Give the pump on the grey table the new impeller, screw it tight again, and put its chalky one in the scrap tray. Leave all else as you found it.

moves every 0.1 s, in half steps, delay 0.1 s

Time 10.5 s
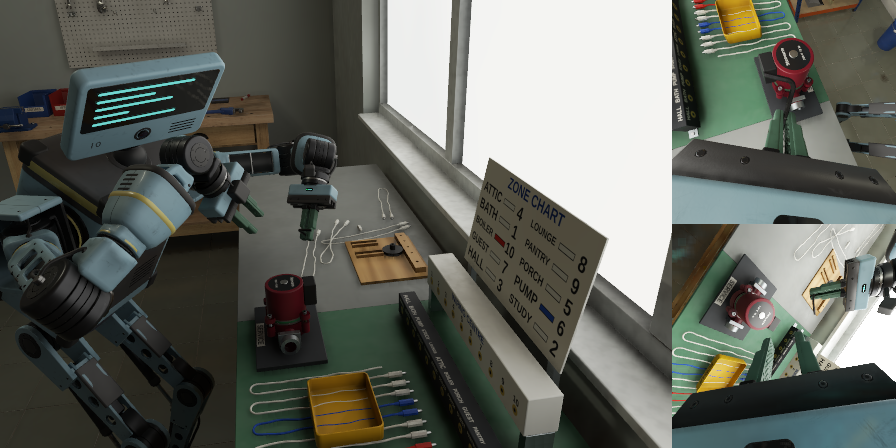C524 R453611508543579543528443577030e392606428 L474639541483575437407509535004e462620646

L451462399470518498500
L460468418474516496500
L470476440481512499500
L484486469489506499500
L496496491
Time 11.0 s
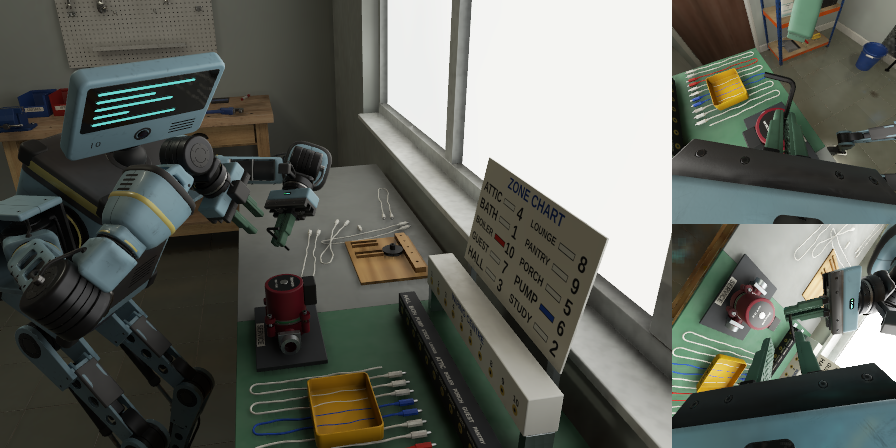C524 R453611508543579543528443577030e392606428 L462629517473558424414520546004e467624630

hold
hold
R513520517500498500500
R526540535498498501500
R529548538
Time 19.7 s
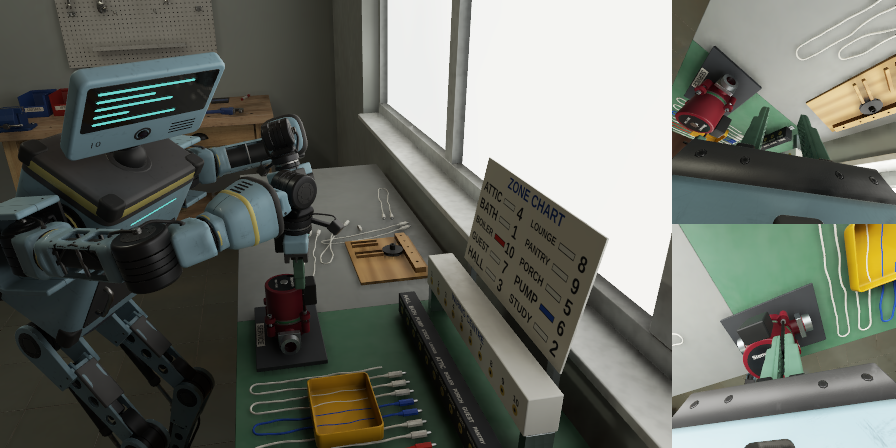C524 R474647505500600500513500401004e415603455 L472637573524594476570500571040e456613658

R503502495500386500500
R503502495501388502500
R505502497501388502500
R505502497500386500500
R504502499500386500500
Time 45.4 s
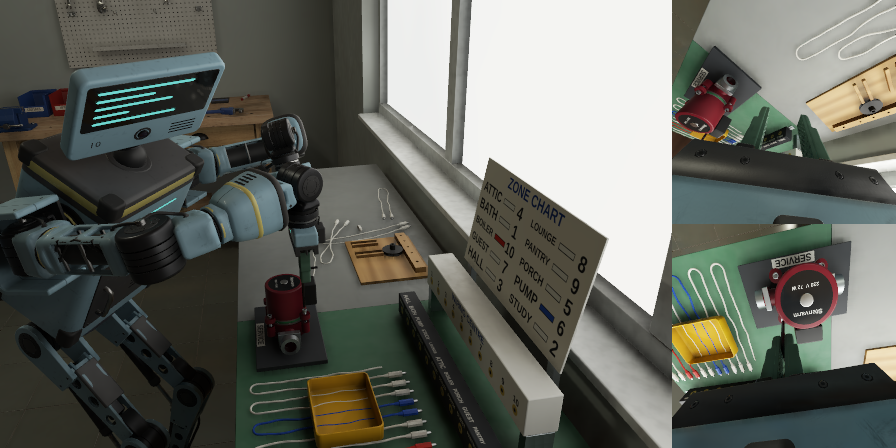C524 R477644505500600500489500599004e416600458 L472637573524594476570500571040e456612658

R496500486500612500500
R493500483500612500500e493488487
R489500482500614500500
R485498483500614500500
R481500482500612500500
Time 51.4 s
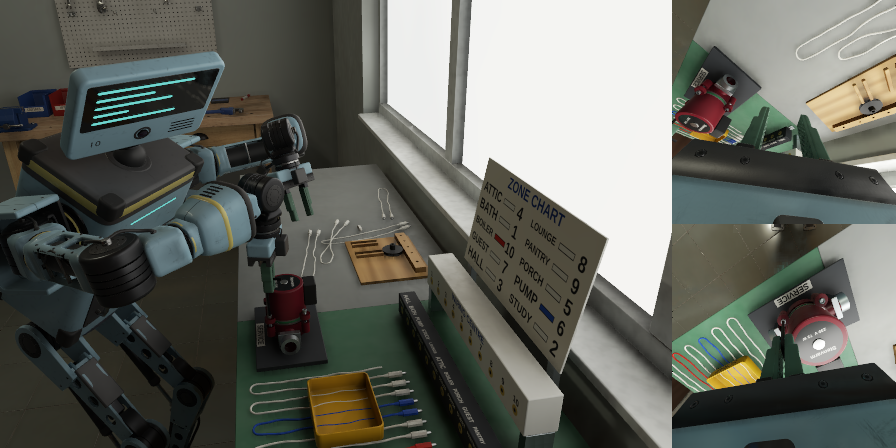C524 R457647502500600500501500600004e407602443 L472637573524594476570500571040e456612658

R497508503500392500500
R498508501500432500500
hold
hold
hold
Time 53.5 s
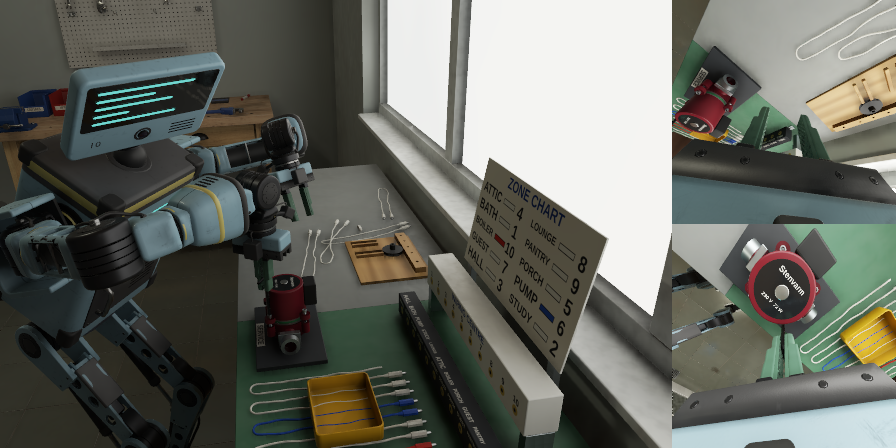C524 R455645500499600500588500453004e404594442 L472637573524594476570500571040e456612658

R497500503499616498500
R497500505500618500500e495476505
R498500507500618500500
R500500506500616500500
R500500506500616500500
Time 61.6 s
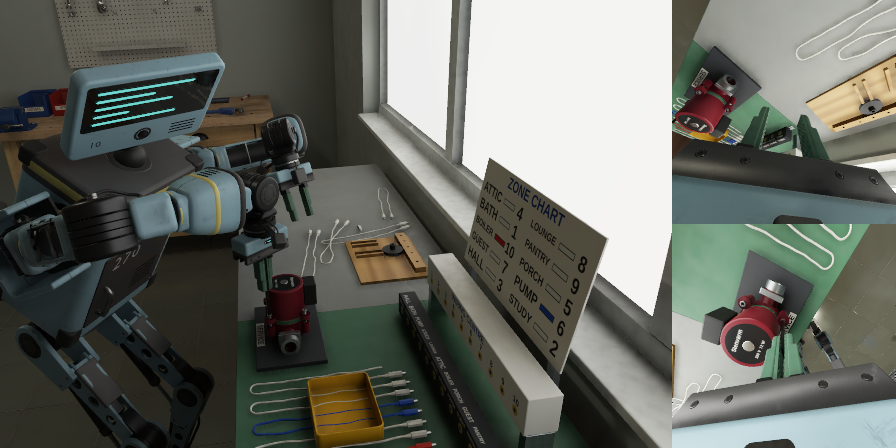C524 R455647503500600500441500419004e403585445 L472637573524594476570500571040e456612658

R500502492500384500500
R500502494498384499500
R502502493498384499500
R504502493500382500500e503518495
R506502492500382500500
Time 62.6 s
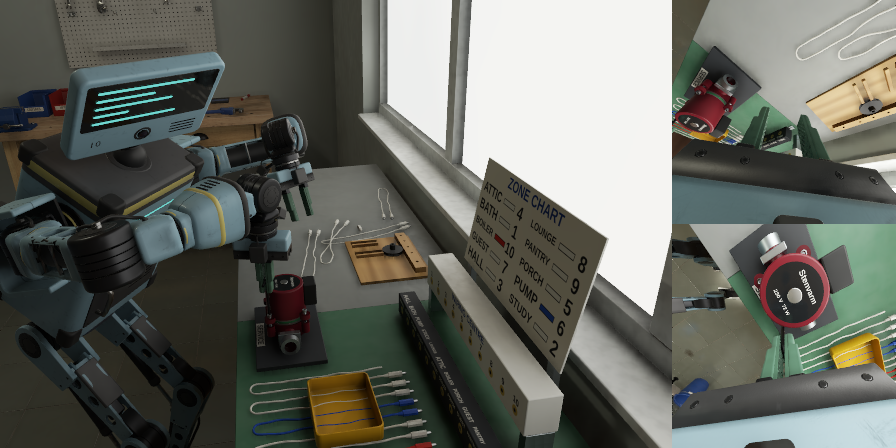C524 R456647501500600501600500500004e404595442 L472637573524594476570500571040e456612658

R506502500500384500500e508510506
R505502503500384500500
R503502503500384500500
R503502503500384500500
R502502506500384500500e505506505
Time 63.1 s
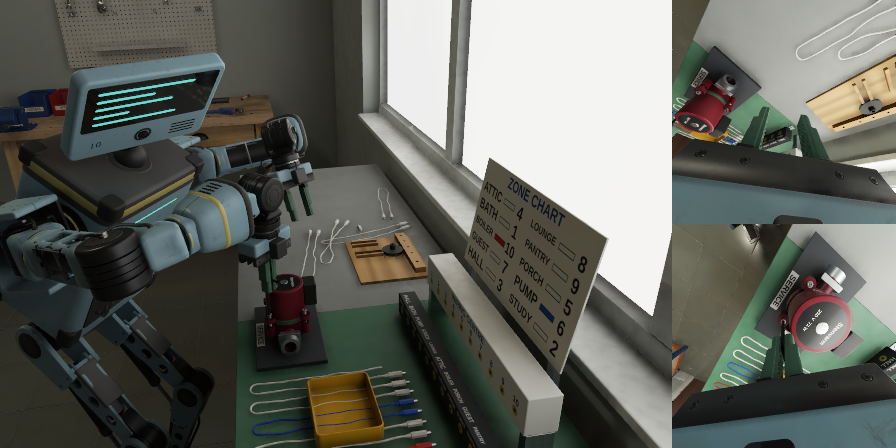C524 R457647501500600501544500590004e406599443 L472637573524594476570500571040e456612658

R500502506500384500500
R497502505500384500500
R497502505500392500500
R499494502500432500500
R498488501498482501500
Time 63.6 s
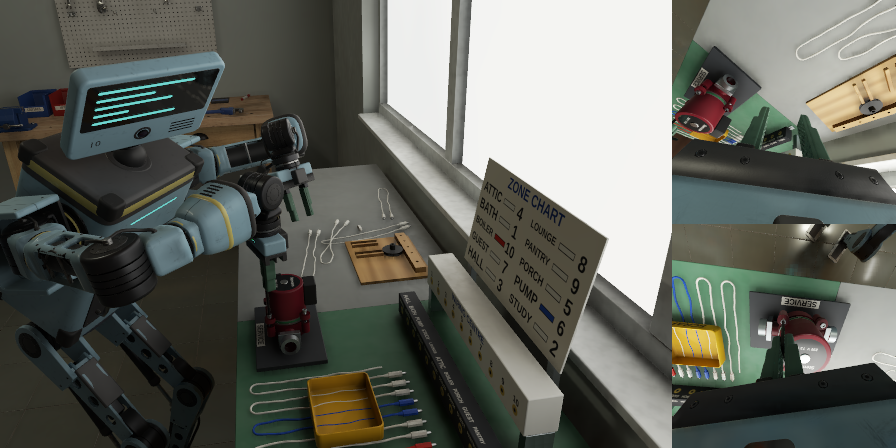C524 R457647503500600500446500584004e407602444 L472637573524594476570500571040e456612658

R499488498498546501500e499482502 Le500498500
R501494498500594500500e496484499
R503496495500614500500
R502498493500616500500
R500500494500616500500e493484496
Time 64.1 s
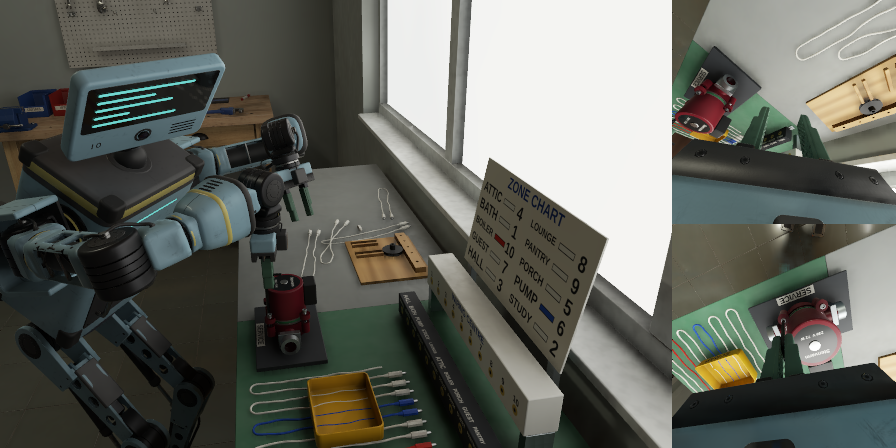C524 R457645502500600500508500600004e407599444 L472637573524594476570500571040e456612658

R498500494500616500500
R497500495500616500500
R497500495500618500500
R495500497500618500500e493482498
R496500499500616500500 Le501506498
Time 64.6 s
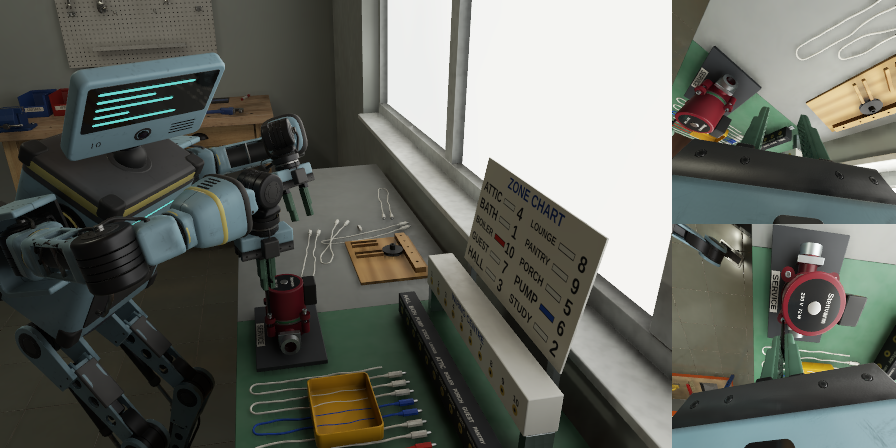C524 R457645500500600500593500537004e405596443 L472637573524594476570500571040e456612658

R494500500499614498500
R494500502498616501500
R494500502500618500500e495478503
R495500503500618500500
R495500503500618500500
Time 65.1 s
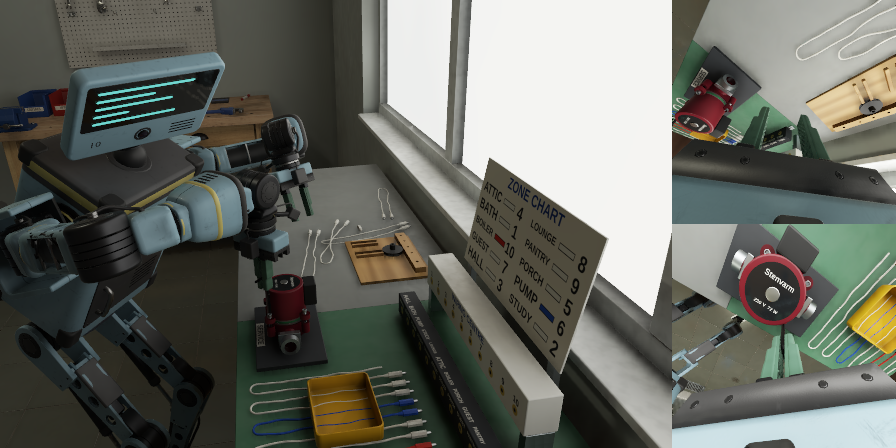C524 R455645501500600500576500434004e404591443 L473637573524594476570500571040e456613658

R497500505500616500500
R497500505500616500500e496476507
R500498506500618500500
R500500506500616500500
R502500506500616500500
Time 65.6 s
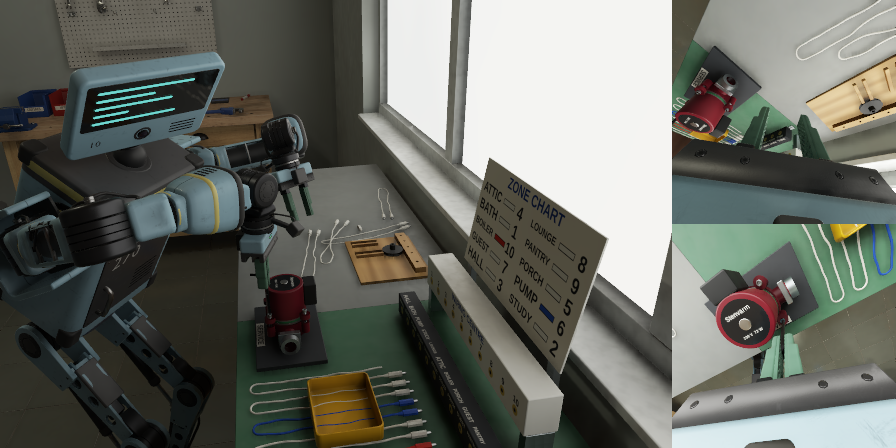C524 R455645502500600500475500403004e402585444 L472637573524594476570500571040e456613658

R503500505500618500500e498474515
R505500505500618500500
R505500505500616500500
R505500503500608500500
R502500501500568500500
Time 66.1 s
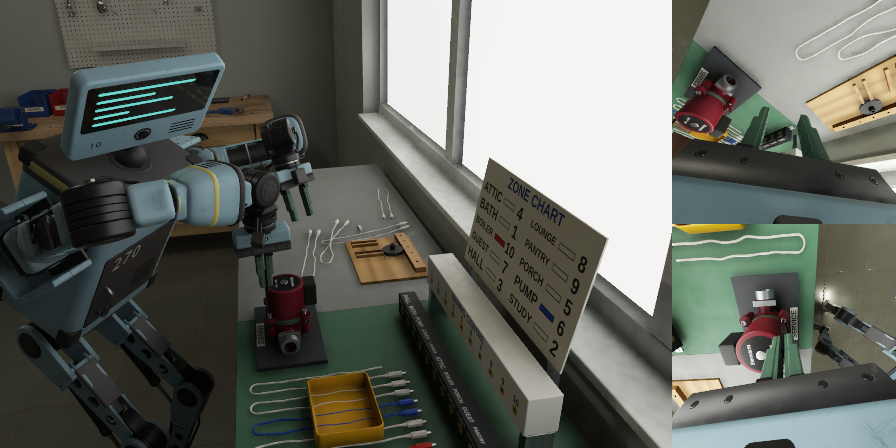C524 R456645503500600500402500478004e402579448 L472637573524594476570500571040e456613658

R500504500501524502500
R500508500
R500512500500500500500
R500508500
hold
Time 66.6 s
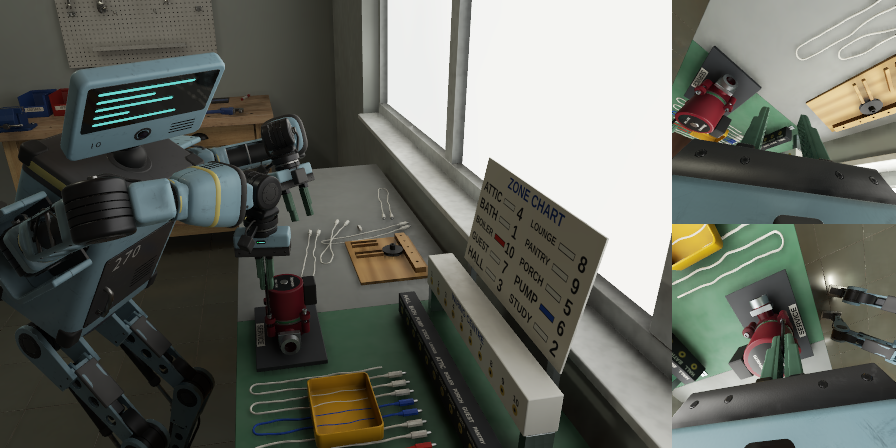C524 R456647503500600500400500498004e402579449 L472637573524594476570500571040e456613658

hold
R498500499500452500500e501506496
R495500497500402500500
R495500495500386500500
R497502495500384500500e501520487
R498502492500384500500
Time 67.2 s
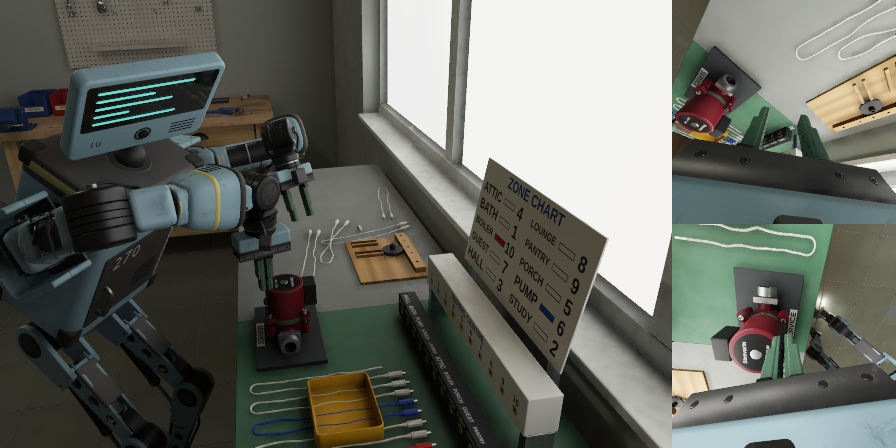C524 R455647503500600500417500444004e403582447 L472637573524594476570500571040e456613658

R498502492498382499500
R500502492498382499500
R502502491500384500500
R504502493500384500500e502518493
R504502493500384500500
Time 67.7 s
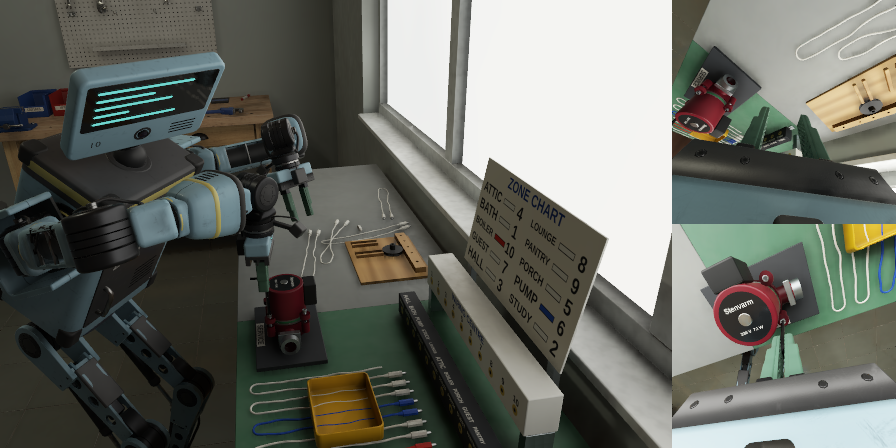C524 R455647502500600501513501401004e403589443 L472637573524594476570500571040e456613658

R505502495499384498500
R505502495499384498500e503516497
R505502497500384500500
R508502498498384501500
R506502498498382499500e507512504
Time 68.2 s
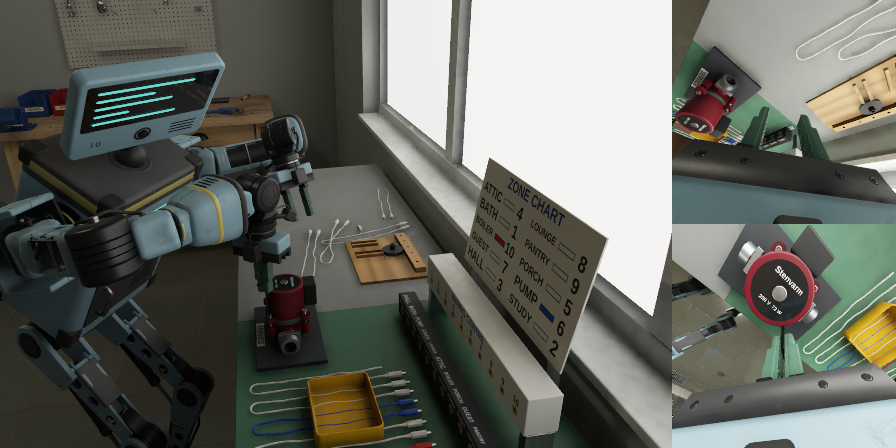C524 R456647501500600501594501467004e404593442 L472637573524594476570500571040e456613658

R506502500500382500500
R506502500500382500500
R505502503500384500500
R503502503499384498500e505508503
R503502505500384500500
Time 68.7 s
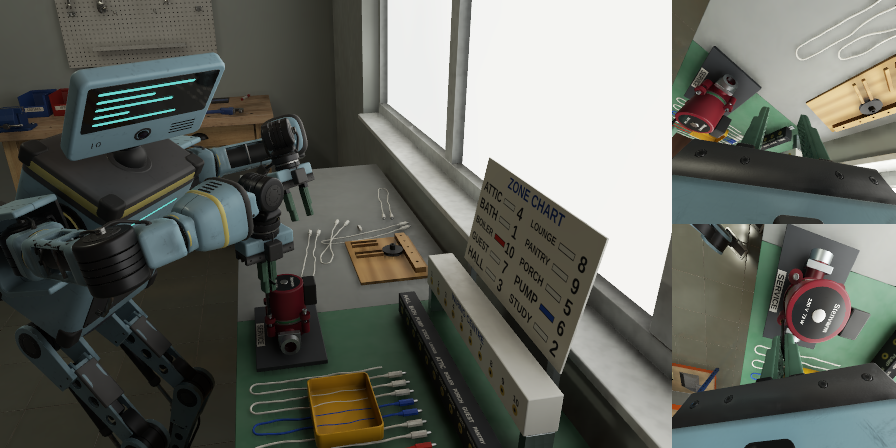C524 R457647501500600501572500570004e406598443 L472637573524594476570500571040e456613658

R502502506500384500500
R500502506500384500500
R497502505500382500500e502508501
R497502505500390500500
R499494502500432500500
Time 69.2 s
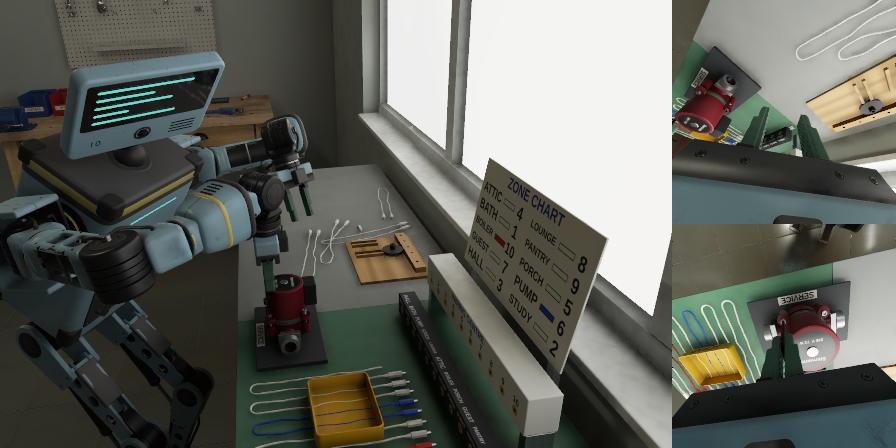C524 R457647503500600500470500595004e407601444 L472637573524594476570500571040e456613658

R498488501498484501500
R501486498498546501500
R503492495500594500500
R501498496500612500500e496484499
R500500494500614500500
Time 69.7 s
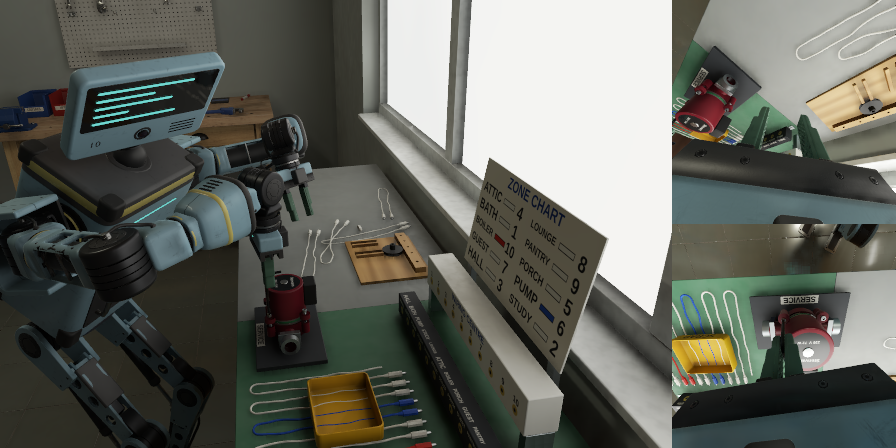C524 R458645502500600500476500597004e407600444 L472637573524594476570500571040e456613658

R500500494500616500500
R498500494500618500500e493486496
R497500495500616500500
R495500497500616500500
R495500497500618500500e493484498
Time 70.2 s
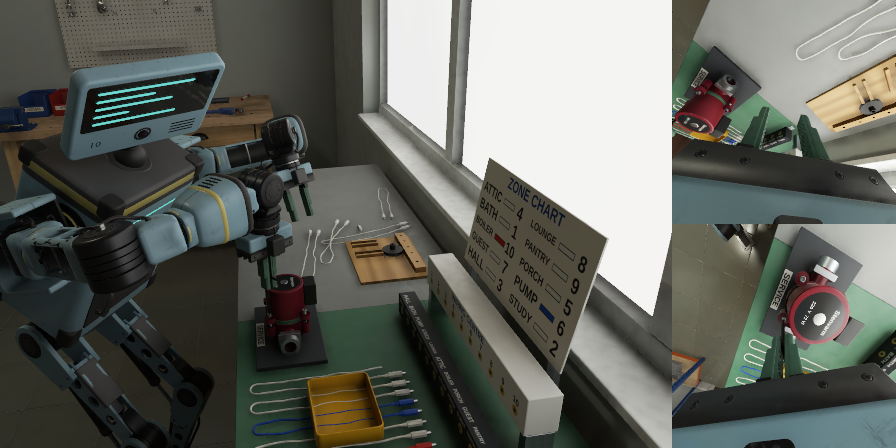C524 R457645501500600500575500566004e406596443 L472637573524594476570500571040e456613658

R495500497500616500500
R494500500500616500500
R494500502500618500500e494480502
R494500502498618501500
R495500503498616501500
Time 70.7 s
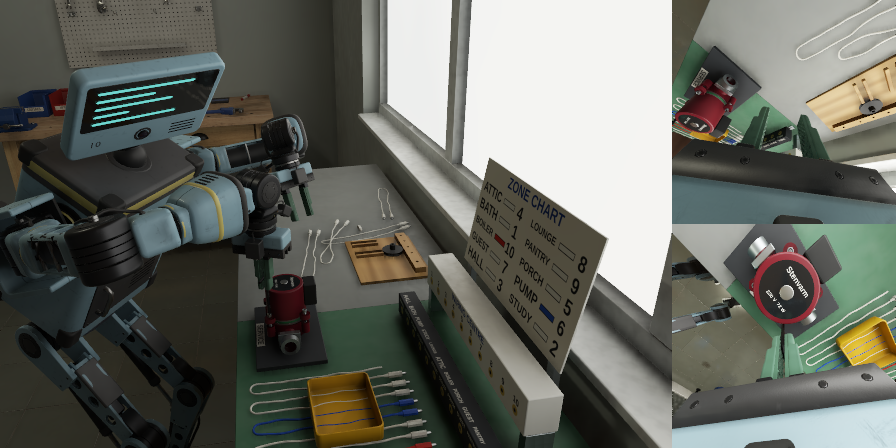C524 R456645500500600500592501461004e404591443 L472637573524594476570500571040e456613658

R497500505499616498500e495478505
R497500505499616498500
R498500507500616500500
R500500506500616500500e497474511
R502498506500618500500
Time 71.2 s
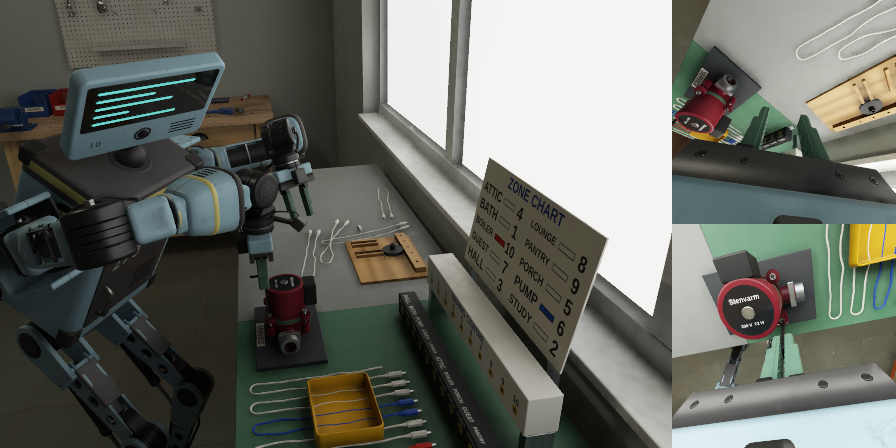C524 R455645502500600500508500400004e403586444 L472637573524594476570500571040e456613658

R502498506500618500500
R502500506500616500500
R503500505500616500500e495474514
R505500505500616500500
R505500503500610500500
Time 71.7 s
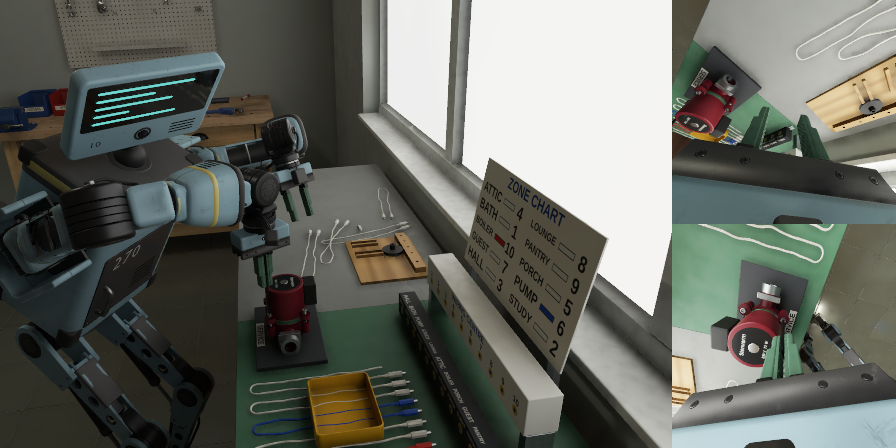C524 R455645503500600500414500449004e402579448 L472637573524594476570500571040e456613658

R502502501500568500500
R502504499
R500508500500504500500
R500510500
R500508500
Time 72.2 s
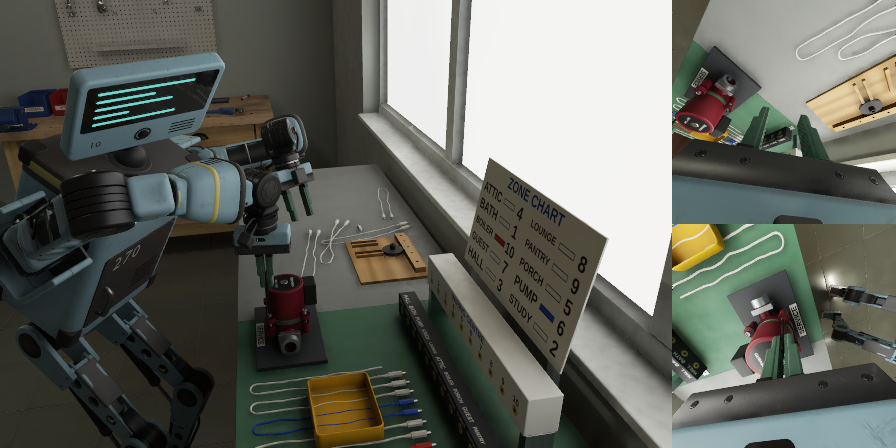C524 R456646503500600500400500499004e402576450 L472637573524594476570500571040e456613658

hold
hold
R498500499500452500500
R495500497500404500500e501518487
R495502495500388500500
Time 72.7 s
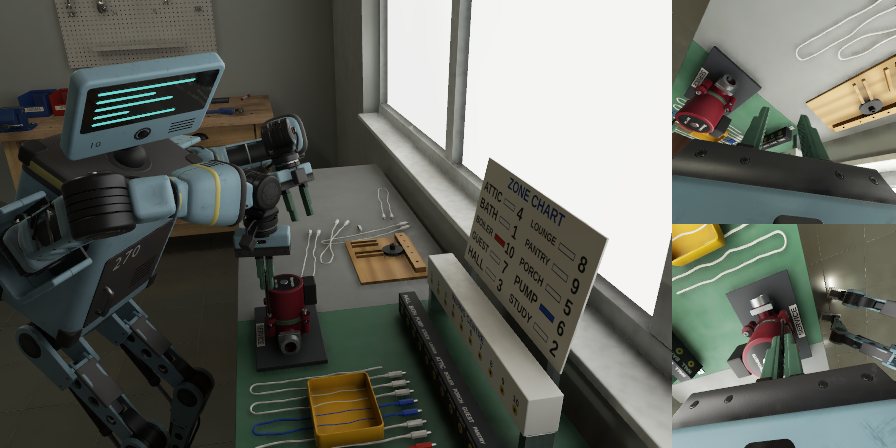C524 R456647503500600500401500485004e402578449 L472637573524594476570500571040e456613658

R497502495500386500500
R498502492500386500500e503522487
R498502492500386500500e501518489
R500502492499386498500e501520489
R502502491499386498500e504524491
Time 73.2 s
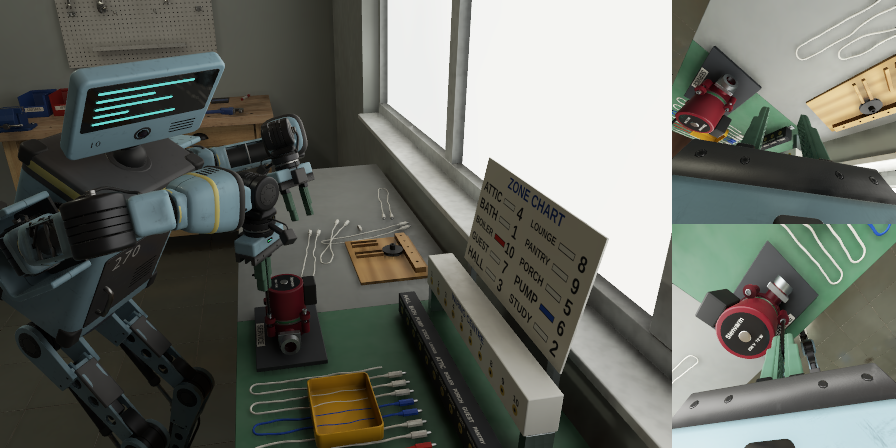C524 R454647502499600501466500406004e402584445 L472637573524594476570500571040e456613658

R502502493500386500500e504522493
R504502493499386498500
R505502495499386498500
R505502495499388498500
R507502496498388501500e506516500
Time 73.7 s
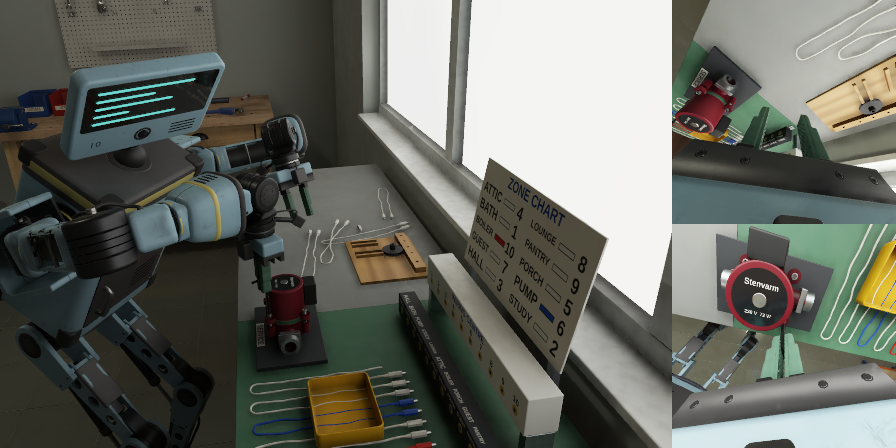C524 R455647501500600501567501426004e403590443 L472637573524594476570500571040e456613658

R508502498498386501500e507514502
R506502498499384498500e504510501
R506502498499386498500
R506504500500386500500
R507504502498386501500
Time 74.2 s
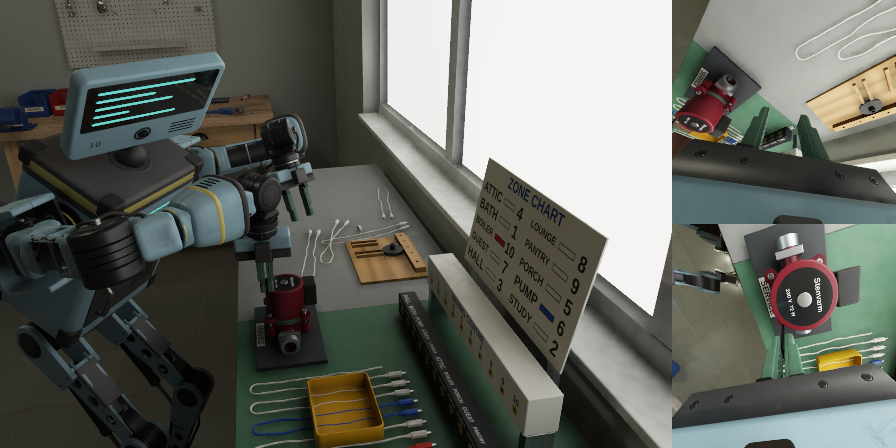C524 R456647501500600501597500524004e405594443 L472637573524594476570500571040e456613658

R505504503498386501500
R503504503500386500500e505510503
R501504504500386500500
R500504506500386500500
R500504506500386500500
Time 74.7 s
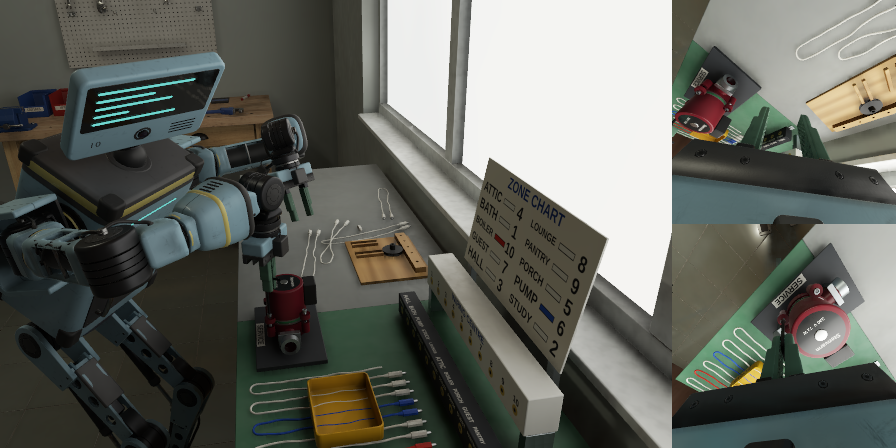C524 R458647502500600500524500597004e406598443 L472637573524594476570500571040e456613658

R499502504500394500500e502506501
R499494502500434500500
R498484501500484500500
R499482498498542501500
R499486496500586500500
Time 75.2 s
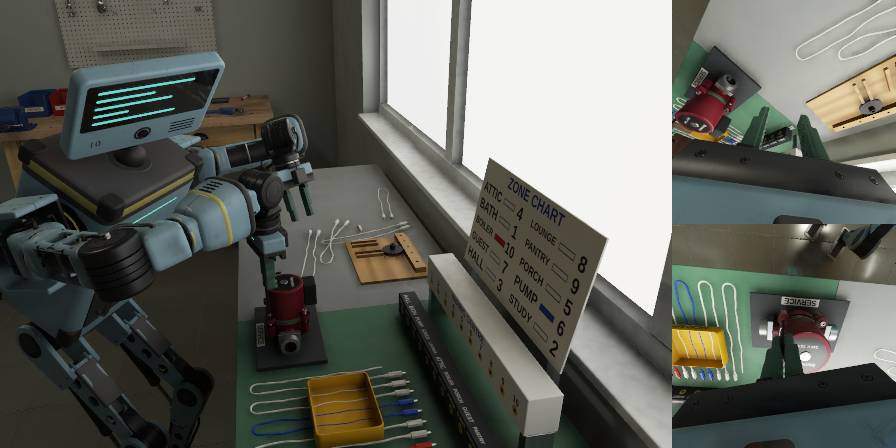C524 R457645503500600500455500589004e407599444 L473637573524594476570500571040e456613658

R497494497500606500500
R493498498500608500500e490482494
R488498501500608500500
R483498505500606500500
R480500510500606500500
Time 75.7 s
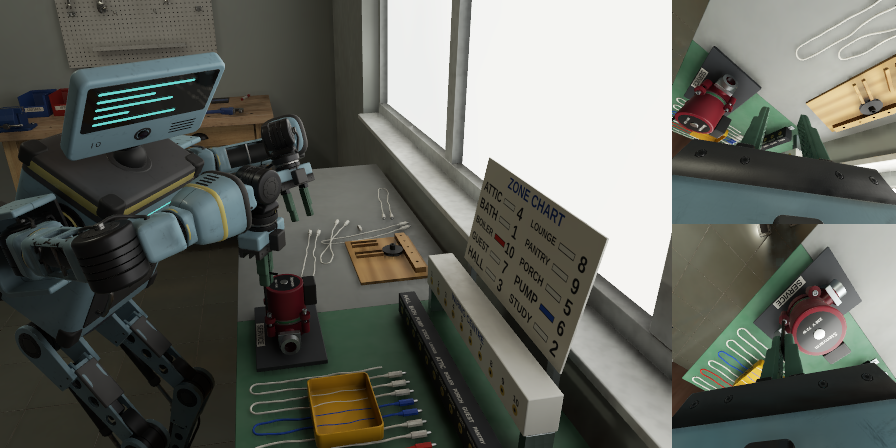C524 R456643502500600500545500589004e405595443 L472637573524594476570500571040e456613658

R479500514500608500500e495476503
R480500520500608500500e496472507
R482500525500608500500e499474511
R485500529500608500500
R488498532500608500500
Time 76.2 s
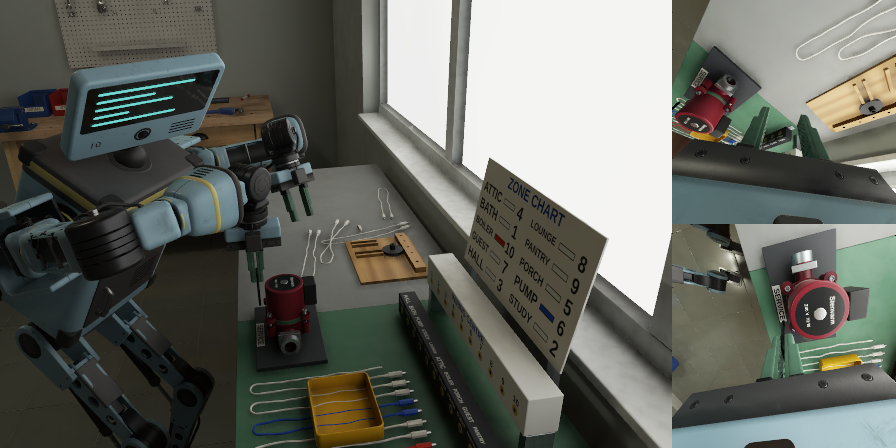C524 R450643507500600500600500508004e404590444 L472637573524594476570500571040e456613658

R492500533500608500500
R498500532500608500500e507472527
R502498532500608500500
R506498530500608500500
R507500527500608500500
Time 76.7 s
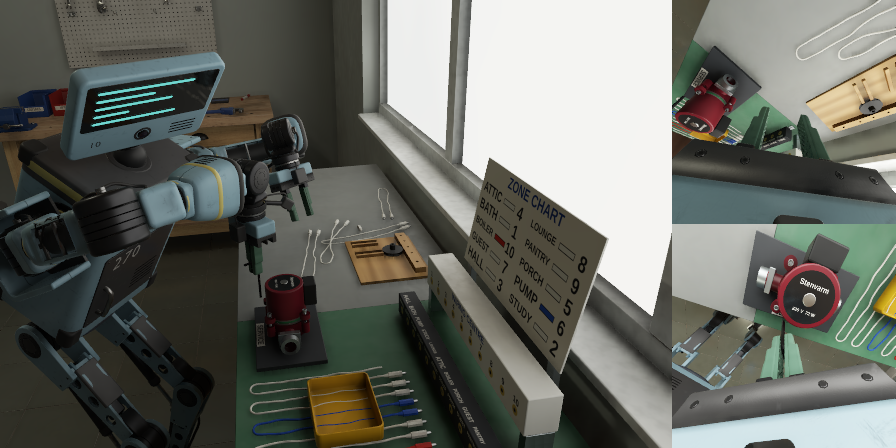C524 R449643515499600500559500419004e406583451 L472637573524594476570500571040e456613658

R510500522499608498500e501470529
R509500518499608498500e499468529
R510498514500608500500e498472525
R509498510500608500500e495474522
R506500507500600500500e492474517
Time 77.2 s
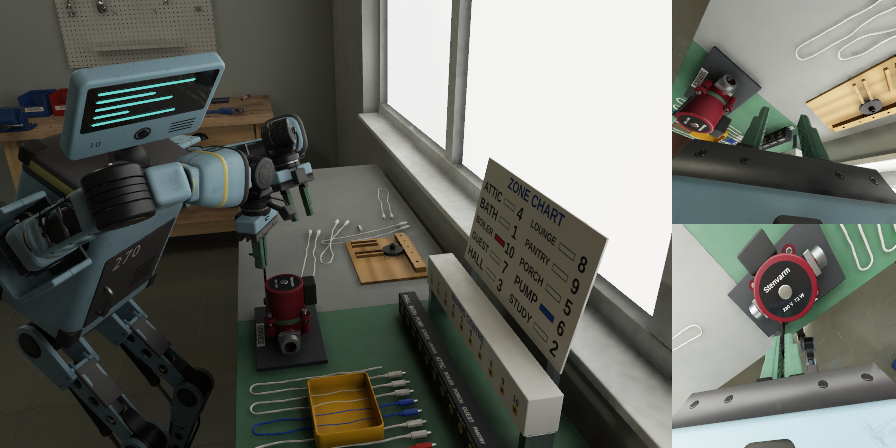C524 R451643521500600500461500408004e407576458 L472637573524594476570500571040e456613658

R502500501500562500500
hold
R500500500500504500500
hold
hold
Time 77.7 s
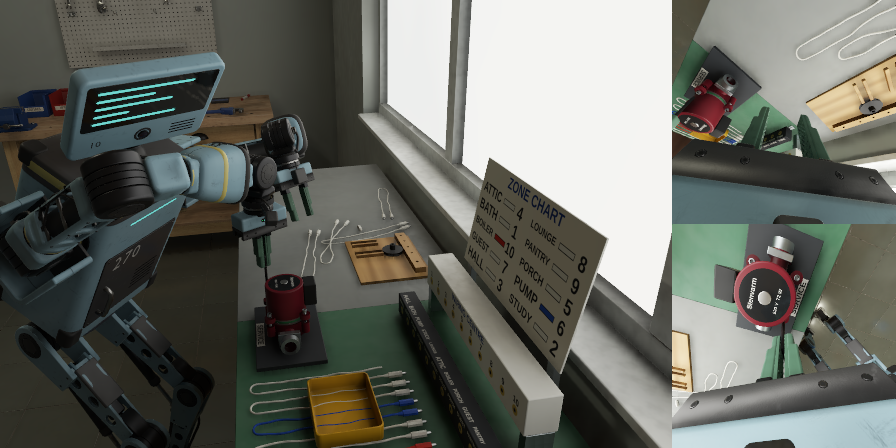C524 R452643522500600500423500437004e406572461 L472637573524594476570500571040e456613658

R498508501
R498516501
R498516501
R500514500
R500514500
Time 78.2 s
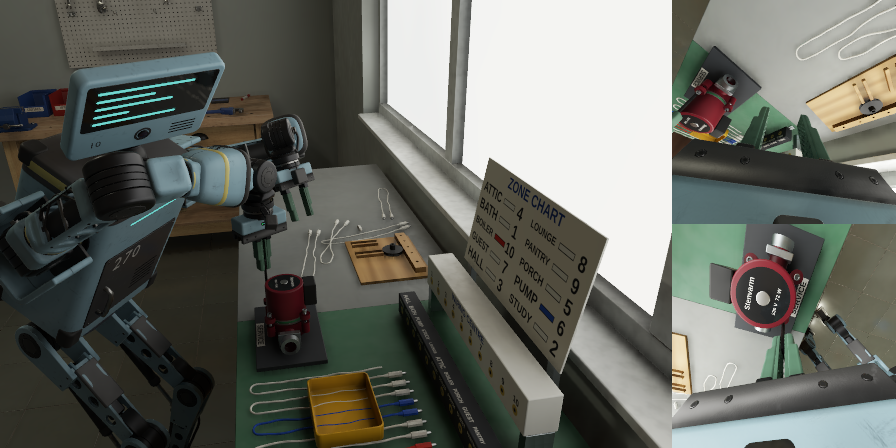C524 R452646522500600500423500437004e407573461 L472637573524594476570500571040e456613658

R500512500
R500506500
hold
hold
R497502497500452500500
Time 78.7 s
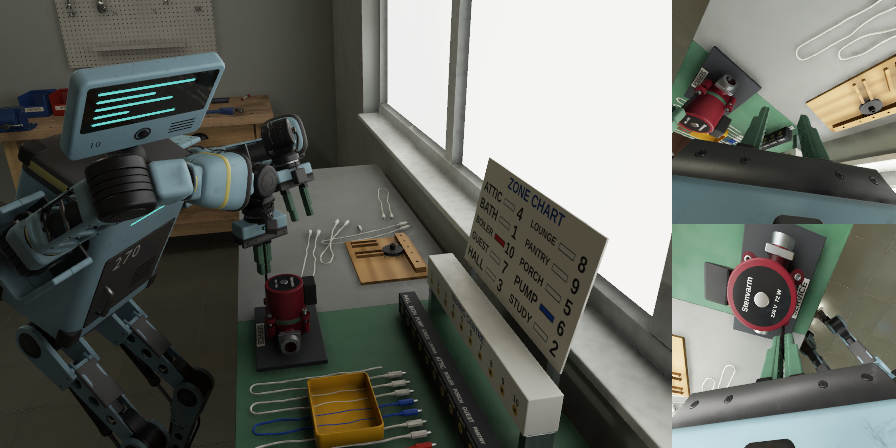C524 R452648522500600500423500437004e407574461 L472637573524594476570500571040e456613658

R497502495500402500500
R498502492501386502500
R500502492501386502500e506528484
R500502494500384500500e505524486
R502502493500384500500
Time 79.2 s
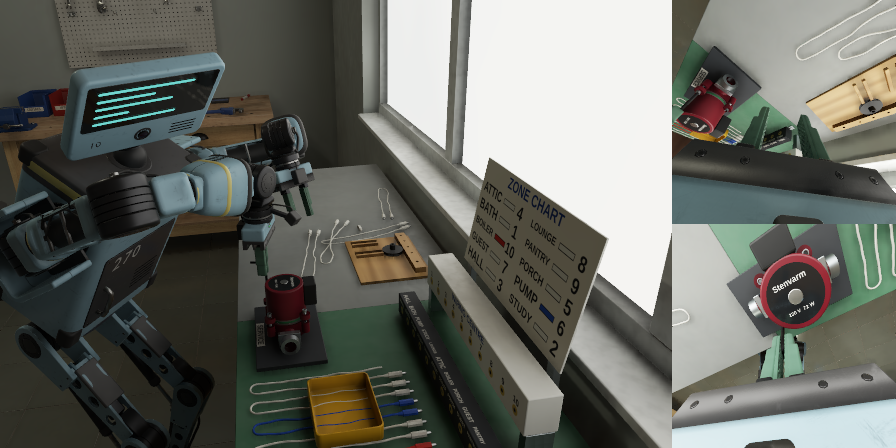C524 R451648520500600500501500400004e409580457 L472637573524594476570500571040e456613658

R502502493500384500500
R504502493500386500500
R505502495500386500500e507524494
R505502497498386501500
R506502498498386501500
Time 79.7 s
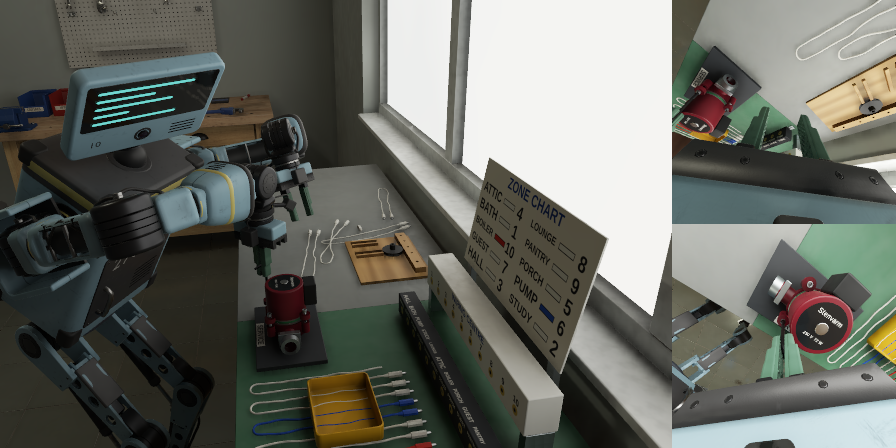C524 R452648519500600501589500455004e410587454 L472637573524594476570500571040e456613658

R506502498500386500500e506516500
R506504498500386500500
R506504500500386500500
R505504503498386501500
R505504503498384501500
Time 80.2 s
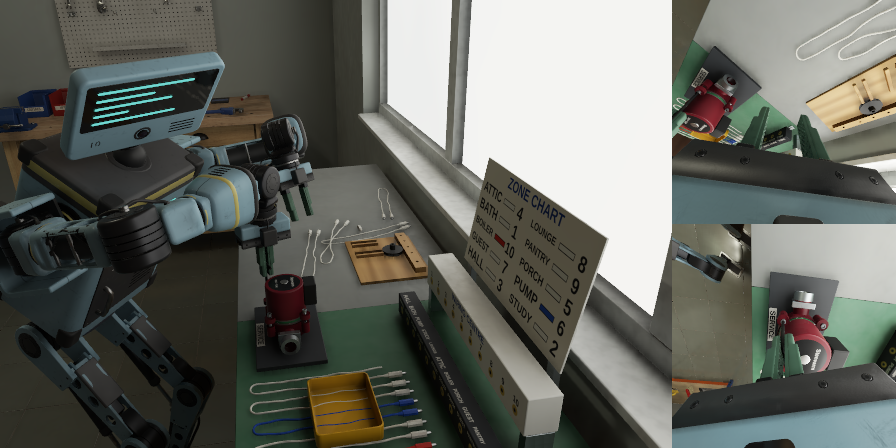C524 R454648520500600501582500558004e412593454 L472637573524594476570500571040e456613658

R503504503500384500500e505512503
R501504504500386500500
R499504504500386500500
R499504504500386500500
R497504505500384500500
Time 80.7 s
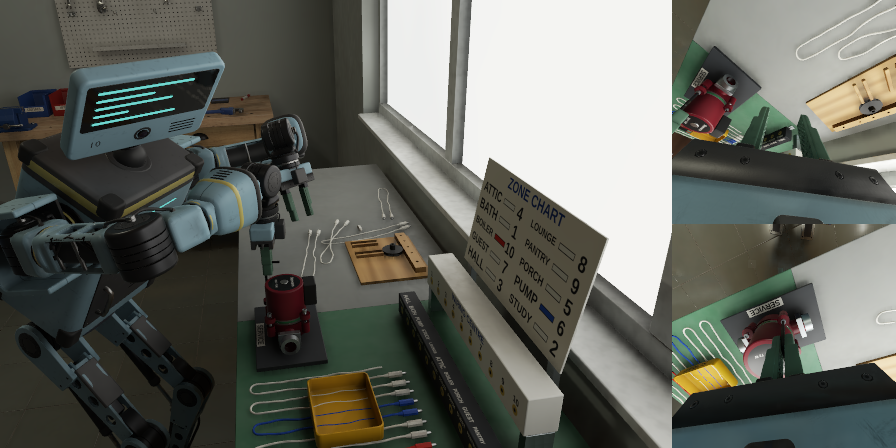C524 R454647521500600500487500599004e414597455 L472637573524594476570500571040e456613658

R497502503500392500500e503506503
R497496503500434500500
R498488501498486501500
R499486498498544501500
R503494497500592500500
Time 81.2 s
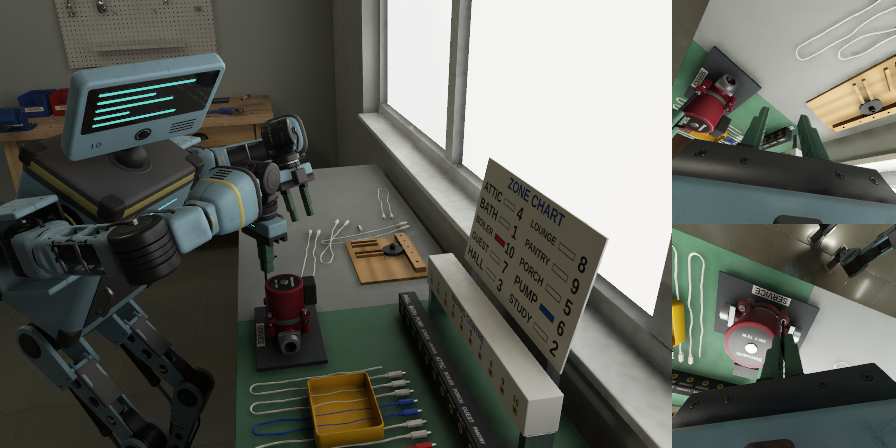C524 R454646522500600500437500578004e414599455 L473637573524594476570500571040e456613658

R503498495500614500500
R502500493500616500500
R500500494500616500500e493478498
R498500494500618500500
R499498496500616500500
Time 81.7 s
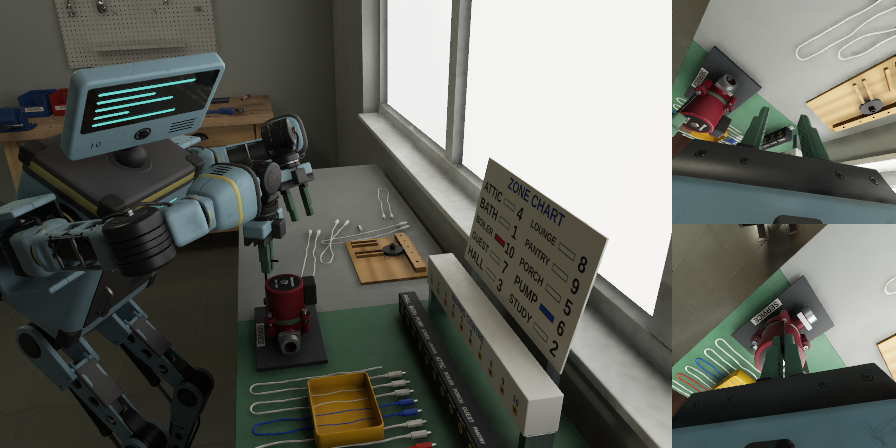C524 R454646520500600500537500593004e413595455 L473637573524594476570500571040e456613658

R497500495500616500500
R497500497499616498500e491478496
R495500497500616500500
R494498500500616500500
R494500500500616500500e493476504
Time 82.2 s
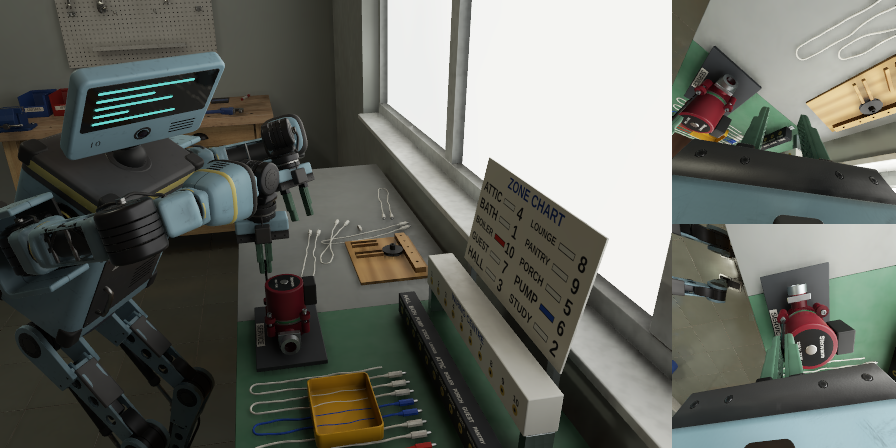C524 R453646519500600500600500509004e411590454 L472637573524594476570500571040e456613658

R494500502500618500500
R495500503500618500500
R495500503500616500500
R497500505500616500500e490468509
R498500507500616500500
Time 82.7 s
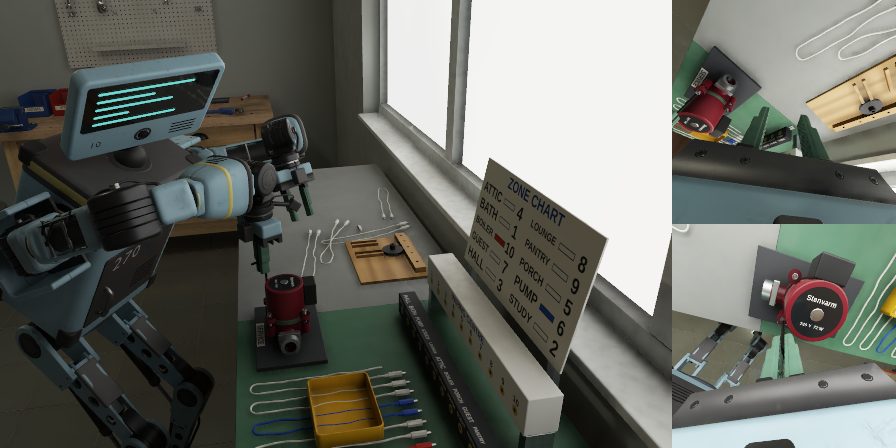C524 R452646520500600500553501415004e409584455 L472637573524594476570500571040e456613658

R498500507500616500500
R500500506500618500500
R502500506498618501500e493468520
R503498505500616500500
R503498505500616500500
